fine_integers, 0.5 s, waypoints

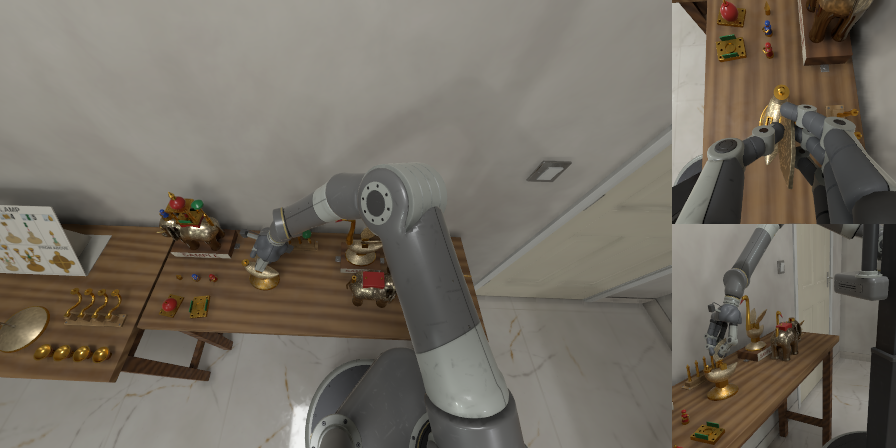R 109 675 957, -29 38 -88, 82 57 -3, 0, tips 0 -11 174, 30 4 178, 0 12 177, -30 4 177. Base. Head 43 56. Camera -8 206 1777, 41 38 -83, 68 -73 0
10929,67546,95705,-12472,-23610,-2879,0,0,-1084,17425,3034,369,17771,0,1203,17748,-3034,366,17651,0,0,0,7513,9790

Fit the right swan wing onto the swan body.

11064,67292,95524,-12235,-23197,-3227,0,0,216,16838,3034,446,17802,0,-961,16773,-3034,-151,17410,38,0,1,7509,9789
